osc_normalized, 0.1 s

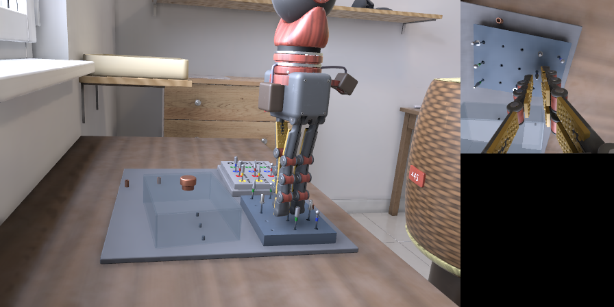R 476 202 58, 0 0 -100, -44 90 0, 13. Camera 546 726 251, 2 -97 -24, -100 -4 6

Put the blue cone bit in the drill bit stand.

[0.001, -0.004, -0.001, 0.010, -0.004, 0.000, 1.00]
